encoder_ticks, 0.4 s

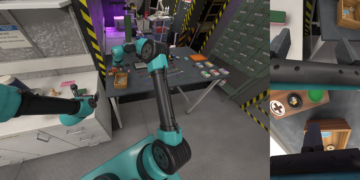R joints 3 45 69 157 -59 27, 750 -244 84, 13 -1 -99, -36 -93 -4, 0. L joints -32 21 141 23 -44 151, 496 50 149, 84 -36 -39, -39 -92 0, 94. Camera 39 -37 604, 59 -32 -75, -47 -88 0
2087,2562,2836,3831,1382,2360,0,1682,2292,3650,2315,1550,3763,94

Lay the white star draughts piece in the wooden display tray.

2117,2503,2947,3828,1367,2428,0,1682,2292,3650,2316,1550,3762,94
